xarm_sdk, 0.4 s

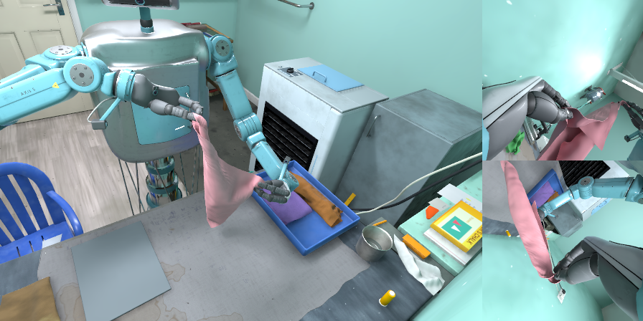R 493 -48 514, 90 43 -4, -41 83 -37, 0, tips 14 42 125, 21 50 125, 3 46 124. L 542 121 278, -20 -87 46, -97 13 -19, 0, tips 17 -40 125, 23 -50 126, 3 -45 124. Base. Camera 945 -253 814, -62 46 -64, 53 84 9
right.set_servo_cartesian([492.8, -47.8, 513.8, -96.5, 67.9, -70.7])
right.set_gripper_position(0)
right.move_thumb(14.0, 41.7, 124.7)
right.move_index(21.0, 49.5, 125.4)
right.move_middle(3.4, 45.5, 124.4)
left.set_servo_cartesian([542.3, 120.8, 277.5, -23.1, -60.3, 103.0])
left.set_gripper_position(0)
left.move_thumb(16.7, -40.1, 125.3)
left.move_index(23.0, -49.9, 125.6)
left.move_middle(3.4, -44.8, 124.4)
base.move(0.0, 0.0, 0.0)

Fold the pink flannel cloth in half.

right.set_servo_cartesian([502.9, -48.2, 511.3, -77.4, 57.6, -54.1])
right.move_thumb(17.6, 66.7, 113.6)
right.move_index(19.2, 32.5, 117.7)
right.move_middle(4.8, 38.1, 120.7)
left.set_servo_cartesian([550.4, 111.6, 266.5, -23.7, -61.1, 103.5])
left.move_thumb(18.2, -66.8, 113.8)
left.move_index(18.8, -33.0, 117.9)
left.move_middle(4.9, -38.4, 120.6)
